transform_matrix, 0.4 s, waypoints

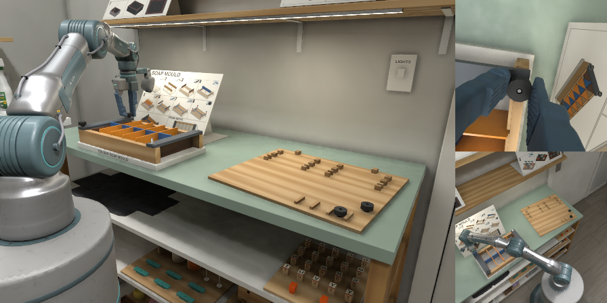R 714 252 97, 1 -1 -100, 92 -39 1, 26. Base. Camera -398 -600 359, 89 34 -30, 35 -93 1
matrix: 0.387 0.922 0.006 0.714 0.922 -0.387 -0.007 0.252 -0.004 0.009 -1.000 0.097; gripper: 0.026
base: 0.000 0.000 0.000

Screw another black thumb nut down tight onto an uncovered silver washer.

matrix: 0.543 0.840 0.001 0.712 0.840 -0.543 -0.007 0.249 -0.005 0.004 -1.000 0.096; gripper: 0.000
